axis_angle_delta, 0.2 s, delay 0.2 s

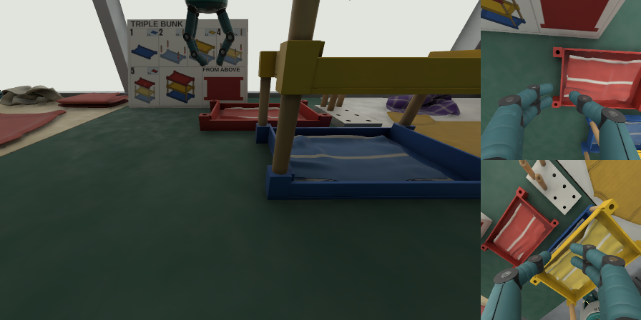R 529 -197 245, 0 1 -100, -70 -71 -1, 29, tips 0 -24 145, 12 22 147, -12 23 147. L 656 73 149, 0 0 -100, 0 -100 0, 24, tips 0 21 146, 12 -20 147, -12 -20 147. Base. Head 0 32. Camera 187 0 145, 85 0 -53, 0 -100 0

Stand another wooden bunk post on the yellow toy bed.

right position: 7.2 -4.1 -3.4; rotation: -0.45 -0.89 -0.06 0.5; gripper: 2.9; thumb: 0.0 0.0 0.0; index: 0.0 0.0 0.0; middle: 0.0 0.0 0.0
left position: 0.0 0.0 0.0; gripper: 2.4; thumb: 0.0 0.0 0.0; index: 0.0 0.0 0.0; middle: 0.0 0.0 0.0
base: 0.0 0.0 0.0
